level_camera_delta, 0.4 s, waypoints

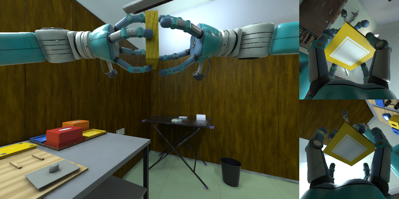R 33 -133 282, -100 1 2, -2 -11 -99, 126, tips 0 -70 123, 69 0 123, 0 70 123, -69 0 123. L -7 -133 281, 100 -2 0, 0 -9 100, 99, tips 0 57 125, 54 0 124, 0 -55 124, -54 0 124. Base. Head 0 0. Camera 242, 0 0 100, 100 0 0

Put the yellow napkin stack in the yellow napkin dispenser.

R486500500500500500501t500499501i500500500m500500500r499500500 L500500500500500500486t500493501i486506500m500513501r514506500 B500500500
